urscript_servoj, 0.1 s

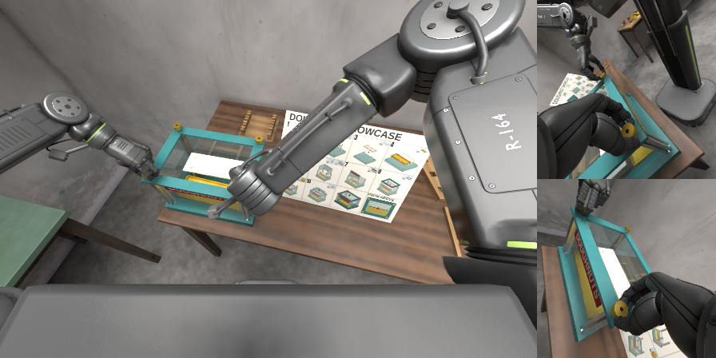R joints 108 4 -120 127 47 -68 117, 362 70 211, 0 0 -100, 93 37 0, 16, tips 12 24 105, 20 54 106, 5 51 105, -8 34 48, -18 35 43. L joints 66 74 -76 95 120 -80 -91, 417 335 208, 0 0 -100, 28 96 0, 18, tips 13 -24 105, 21 -53 105, 5 -54 105, -8 -35 47, -18 -35 43. Torso joints 792. Base. Head 0 58. Camera 123 3 667, 52 0 -85, 0 -100 0
servoj([1.8776, 0.0626, -2.1000, 2.2190, 0.8208, -1.1900, 2.0420]) # right
rq_move(203) # right
set_thumb([0.012, 0.024, 0.105]) # right
set_index([0.020, 0.054, 0.106]) # right
set_middle([0.005, 0.051, 0.105]) # right
set_ring([-0.008, 0.034, 0.048]) # right
set_little([-0.018, 0.035, 0.043]) # right
servoj([1.1491, 1.2938, -1.3231, 1.6634, 2.0943, -1.4013, -1.5940]) # left
rq_move(199) # left
set_thumb([0.013, -0.024, 0.105]) # left
set_index([0.021, -0.053, 0.105]) # left
set_middle([0.005, -0.054, 0.105]) # left
set_ring([-0.008, -0.035, 0.047]) # left
set_little([-0.018, -0.035, 0.043]) # left
set_torso([0.792])
set_base([0.000, 0.000, 0.0000])
set_head([0.0002, 1.0184])

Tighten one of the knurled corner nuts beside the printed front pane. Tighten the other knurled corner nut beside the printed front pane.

servoj([1.8748, 0.0759, -2.1045, 2.2230, 0.7993, -1.1588, 1.9993]) # right
rq_move(247) # right
set_thumb([0.012, 0.025, 0.105]) # right
set_index([0.020, 0.053, 0.106]) # right
set_middle([0.005, 0.050, 0.105]) # right
set_ring([-0.008, 0.035, 0.048]) # right
set_little([-0.018, 0.034, 0.044]) # right
servoj([1.1475, 1.3125, -1.3203, 1.6889, 2.0988, -1.3676, -1.5453]) # left
rq_move(242) # left
set_thumb([0.014, -0.025, 0.105]) # left
set_index([0.021, -0.052, 0.105]) # left
set_middle([0.005, -0.053, 0.105]) # left
set_ring([-0.009, -0.035, 0.048]) # left
set_base([0.000, 0.000, -0.0001])
